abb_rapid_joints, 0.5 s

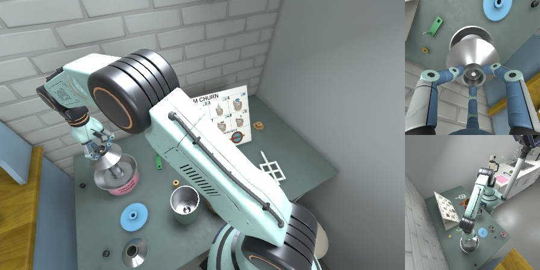R joints -21 42 71 -1 62 -61, 573 222 257, 0 2 -100, 14 99 2, 40, tips 0 -26 145, 25 14 146, -25 15 146. Torso joints 316. Base. Camera 30 162 804, 50 -40 -77, -62 -79 0
MoveAbsJ [-20.9,42.1,71.2,-1.0,62.0,-60.8], vmax, fine, tool0;
g_MoveTo 39.6;
Set_thumb [0.0,-25.7,145.0];
Set_index [24.8,14.3,145.8];
Set_middle [-24.6,15.2,145.7];
Set_torso [315.6];
Set_base [0.0,0.0,0.0];

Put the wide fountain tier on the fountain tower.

MoveAbsJ [-20.8,46.3,73.5,-1.0,55.4,-60.8], vmax, fine, tool0;
g_MoveTo 24.8;
Set_thumb [0.0,3.9,129.1];
Set_index [-17.2,-5.7,115.8];
Set_middle [16.4,-5.8,115.7];
Set_base [0.0,0.2,0.0];
